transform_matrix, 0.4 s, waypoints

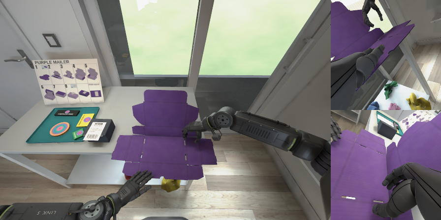R 458 -122 890, -14 9 -99, 45 89 1, 39, tips 13 13 105, 17 65 105, 4 66 106, -10 66 102, -23 68 92. L 254 103 793, 11 -32 -94, -79 55 -28, 23, tips 47 -87 62, 23 -121 81, 3 -126 89, -15 -122 82, -34 -103 71. Base. Head 0 45. Camera 133 0 1416, 71 0 -71, 0 -100 0
right matrix: -0.881 0.453 -0.139 0.458 0.445 0.891 0.086 -0.122 0.162 0.014 -0.987 0.890; gripper: 0.039; thumb: 0.013 0.013 0.105; index: 0.017 0.065 0.105; middle: 0.004 0.066 0.106; ring: -0.010 0.066 0.102; little: -0.023 0.068 0.092
left matrix: -0.608 -0.786 0.113 0.254 -0.771 0.550 -0.322 0.103 0.191 -0.282 -0.940 0.793; gripper: 0.023; thumb: 0.047 -0.087 0.062; index: 0.023 -0.121 0.081; middle: 0.003 -0.126 0.089; ring: -0.015 -0.122 0.082; little: -0.034 -0.103 0.071
base: 0.000 0.000 0.000
head: -0.001 0.785

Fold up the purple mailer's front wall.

right matrix: -0.936 0.349 -0.035 0.469 0.349 0.937 0.012 -0.036 0.037 -0.001 -0.999 0.848; gripper: 0.040; thumb: 0.012 0.014 0.105; ring: -0.010 0.065 0.102; little: -0.024 0.068 0.092
left matrix: -0.629 -0.776 0.042 0.212 -0.730 0.571 -0.377 0.117 0.269 -0.267 -0.925 0.761; gripper: 0.024; index: 0.023 -0.120 0.082; middle: 0.003 -0.128 0.086
base: 0.000 0.000 0.001
head: -0.001 0.784
